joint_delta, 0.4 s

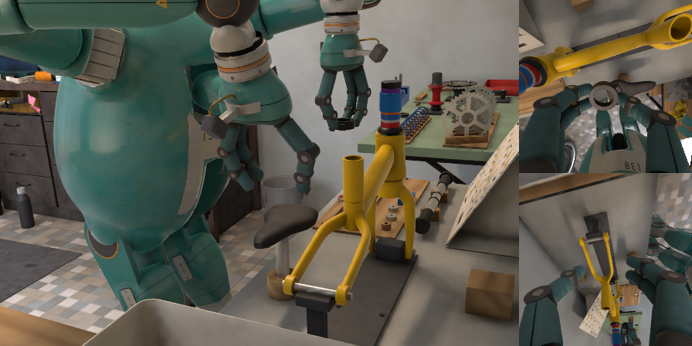R joints 91 96 -74 102 120 -77 -148, 445 -348 312, 4 32 -95, -99 12 0, 58, tips 0 -38 145, 12 37 147, -12 37 147. L joints 112 34 -74 95 -77 91 -23, 416 -30 319, -1 0 -100, -29 -96 0, 32, tips 0 24 145, 12 -26 146, -12 -25 146. Torso joints 463. Base. Camera 743 -920 522, -47 83 -30, 88 47 -6

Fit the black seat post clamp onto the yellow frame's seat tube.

R500500500500501501499499t500501500i500500500m500500500 L546311502191483527258485t500475489i500521493m500521493 B500500500
